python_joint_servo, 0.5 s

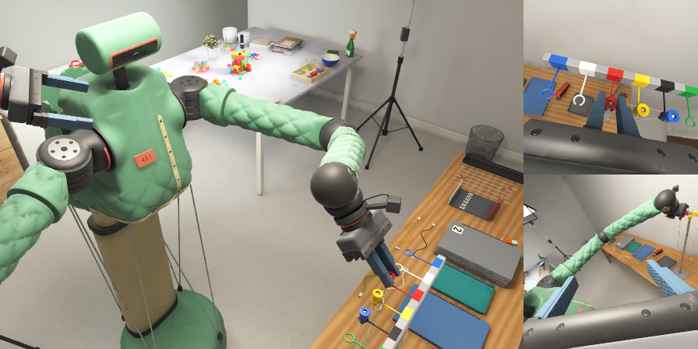R joints 70 65 8 137 -55 83 37, 347 -290 1696, 46 80 -39, 81 -55 -18, 110. L joints 87 13 -67 86 -135 92 59, 943 -108 1433, 69 -4 -72, -7 -100 0, 18. Torso joints 866. Camera 1033 -656 2061, -46 64 -61, 81 58 0
right.servo_j([1.222, 1.133, 0.148, 2.392, -0.959, 1.443, 0.641])
right.gripper.move(0.110)
left.servo_j([1.520, 0.234, -1.163, 1.509, -2.355, 1.599, 1.028])
left.gripper.move(0.018)
torso.move(0.866)

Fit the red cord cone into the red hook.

left.servo_j([1.518, 0.233, -1.163, 1.508, -2.352, 1.600, 1.029])
left.gripper.move(0.036)
